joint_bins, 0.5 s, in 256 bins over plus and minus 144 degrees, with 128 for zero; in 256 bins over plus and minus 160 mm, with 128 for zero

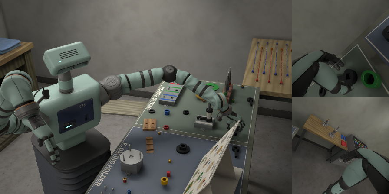R joints 120 63 -57 50 123 -123 57, 580 -329 1366, 0 0 -100, 100 0 0, 81, tips 13 -10 103, 18 89 104, 3 90 105. L joints 79 87 -101 60 94 -48 60, 514 685 930, -10 10 -99, -70 -71 0, 44, tips 13 -12 104, 20 -68 105, 5 -69 105. Torso joints 246. Base. Camera 1340 -587 1952, -68 55 -49, 65 76 -3

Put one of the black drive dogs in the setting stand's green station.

128 128 128 128 128 128 128 255 128 128 128 128 128 128 128 128 128 126 127 128 127 127 130 128 145 128 128 128 128 128 128 128 128 128 128 128 128 128
